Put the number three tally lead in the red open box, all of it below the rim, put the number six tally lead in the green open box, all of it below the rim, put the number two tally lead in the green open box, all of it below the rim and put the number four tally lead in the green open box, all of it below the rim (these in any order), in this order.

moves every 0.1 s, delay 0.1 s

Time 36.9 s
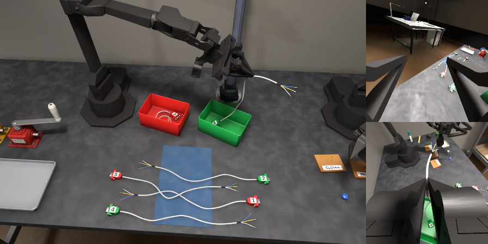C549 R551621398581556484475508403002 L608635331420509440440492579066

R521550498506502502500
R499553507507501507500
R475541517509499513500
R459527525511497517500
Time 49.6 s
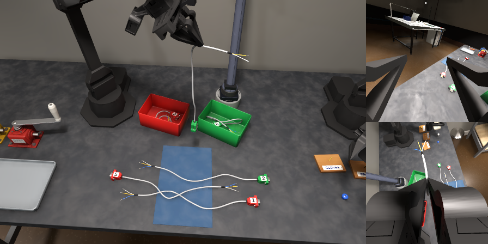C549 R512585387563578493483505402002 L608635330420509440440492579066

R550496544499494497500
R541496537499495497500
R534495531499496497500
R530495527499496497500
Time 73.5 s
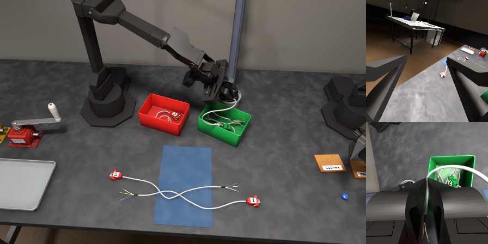C549 R543656411559580509468533411002 L608635330420509440440492579066

R521554491502502507500
R510550495501496512500
R504540497501493513500
R501530498501492512500
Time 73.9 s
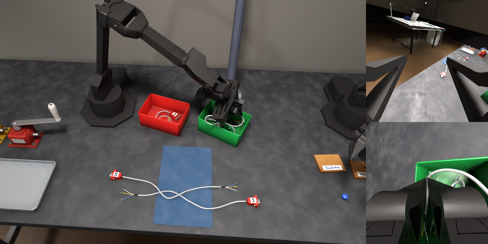C549 R551675408552585510463533413002 L608635330420509440440492579066

R501517498500494508500
hold
hold
hold
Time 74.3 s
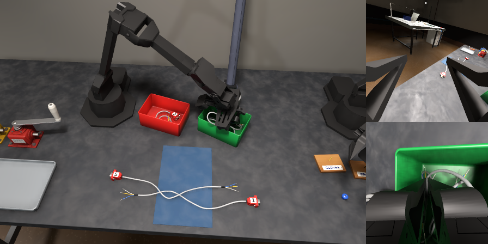C549 R550682408543590513465530411002 L608635330420509440440492579066

R504490499499500497500
hold
hold
hold
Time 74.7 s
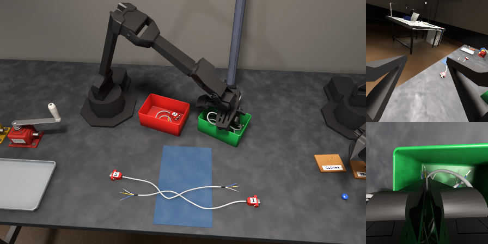C549 R550683408542590513466529411002 L608635330420509440440492579066

hold
hold
hold
hold
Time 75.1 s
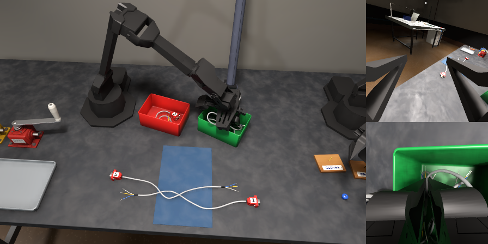C549 R550683408542590513466529411002 L608635330420509440440492579066

hold
R504490499499500498514
hold
hold
hold
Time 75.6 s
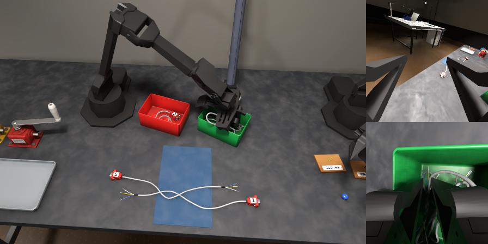C549 R550683408542590513465529411016 L608635330420509440440492579066

R502484499499499498500
R496470496497497497500
R489453493494494495520
R482435491489490492500
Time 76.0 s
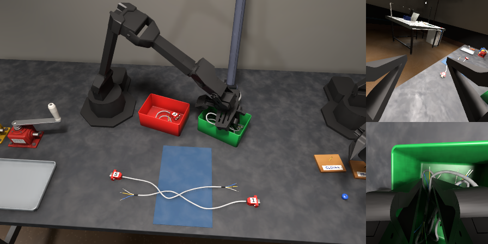C549 R549683408541590513466529410016 L608635330420509440440492579066

R475426491486487489540
R470424495484486489533
R467425498484486488500
R465426501484486489500
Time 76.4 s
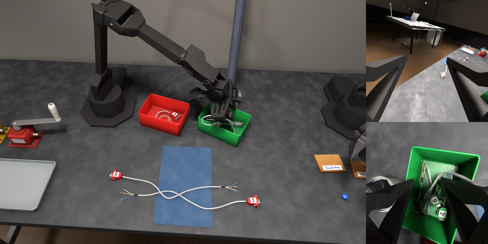C549 R542668406544589509479519404049 L608635330420509440440492579066

R466431501485486489500
R471441501487489491500
R478454501490492492500
R486468500
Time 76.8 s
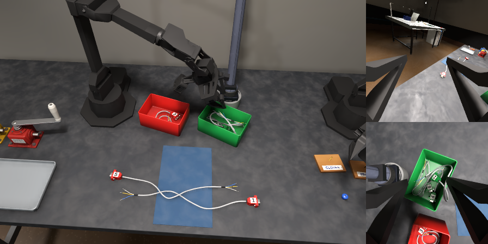C549 R532650407550586503496506400064 L608635330420509440440492579066

R492478500
hold
hold
R490495492498501499472
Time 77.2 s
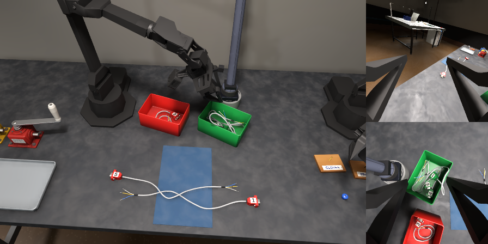C549 R529646407552585501499502400064 L608635330420509440440492579066

R483505484498503501500
R478519476498505502500
R480528474498506502500
R488533480499505501500
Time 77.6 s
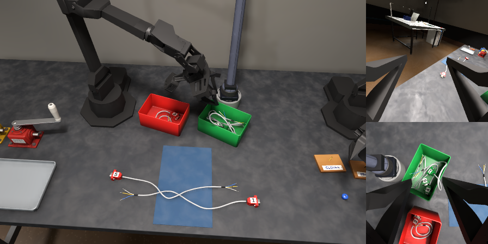C549 R526650404549587500498501400046 L608635330420509440440492579066

R496534489499503500463
R501527495
R502516498500501500500
hold
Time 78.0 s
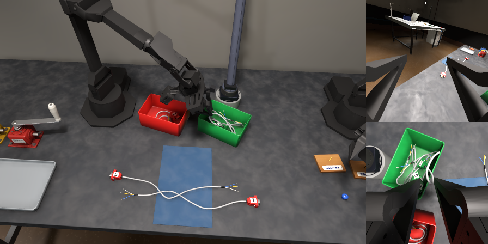C549 R523660399548588497494500400018 L608635330420509440440492579066

hold
hold
hold
hold
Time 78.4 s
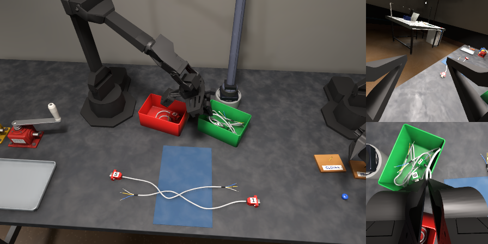C549 R523661399548588497494500400002 L608635330420509440440492579066

R505498507502502502500
R508497516505504506500
R511499527508505510500
R512502533510505512500
R510508533513504512500
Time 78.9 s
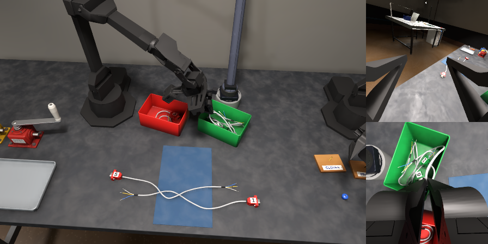C549 R524662403543590499489504401002 L608635330420509440440492579066

R509514529515503512500
R508517526516503512500
R508520523516503512500
R507527515513502514500
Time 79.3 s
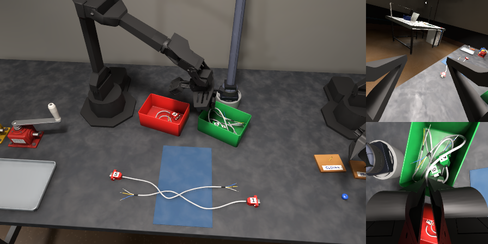C549 R526668413528595514482519403002 L608635330420509440440492579066

R506534506508500516500
R505533499504499516500
R504528496502498514500
R504517496500498509500
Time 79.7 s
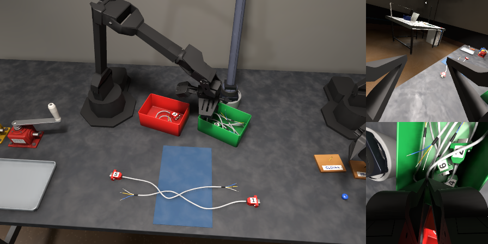C549 R527677415513597522478525406002 L608635330420509440440492579066

R504507497500499505500
hold
hold
R503492499499500498500
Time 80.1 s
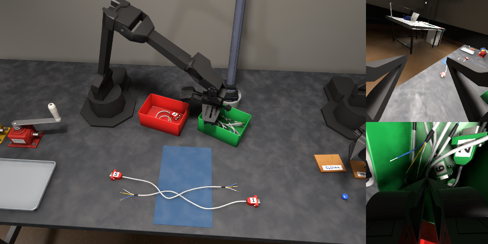C549 R527682414504597523477524406002 L608635330420509440440492579066

hold
hold
hold
hold
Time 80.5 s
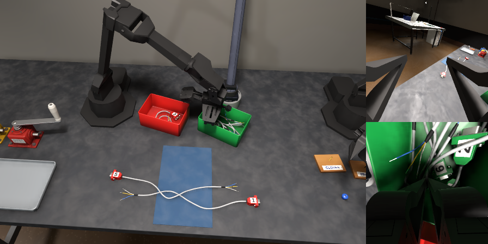C549 R527682414504597523477524406002 L608635330420509440440492579066

R503492500500500497514
hold
hold
hold
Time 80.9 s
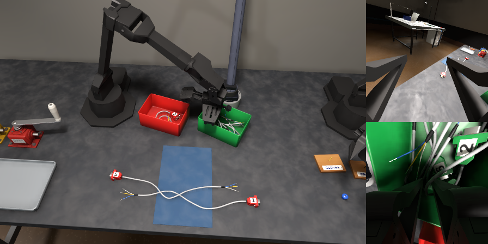C549 R527682414504597524477524406016 L608635330420509440440492579066

R502486498498500497500
R502476495497499494500
R501463492494497489506
R501450489491496483500
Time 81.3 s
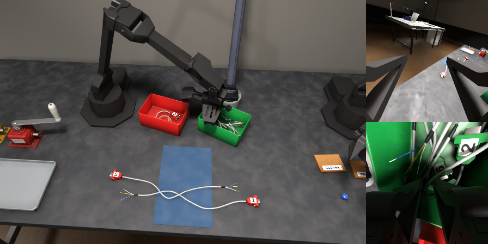C549 R527682414504597523477523405016 L608635330420509440440492579066

R502443486489495479536
R503440486488495476500
R503440487488495476533
R504439489488495475500
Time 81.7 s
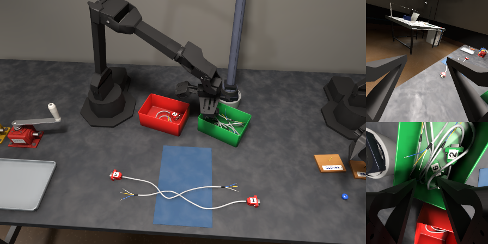C549 R527671411518597515486518403040 L608635330420509440440492579066

R504440491488495475500
R505441492488495476500
R504445493489495478500
R503452494491496481500
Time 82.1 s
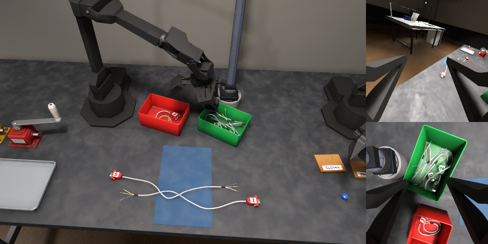C549 R528656408539592506495508400064 L608635330420509440440492579066

R502462495493498485500
R501472497
hold
hold
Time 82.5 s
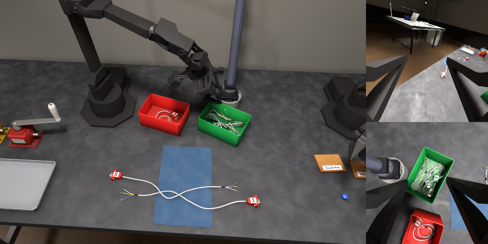C549 R529647407551586501500501400064 L608635330420509440440492579066

hold
hold
hold
hold
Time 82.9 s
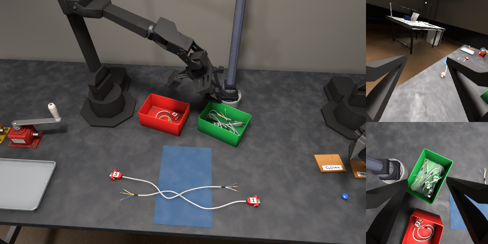C549 R529647407551586501500501400064 L608635330420509440440492579066

hold
hold
hold
hold
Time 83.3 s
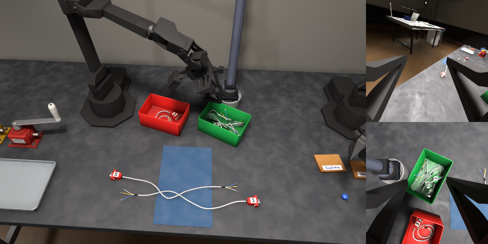C549 R529647407551586501500501400064 L608635330420509440440492579066

done
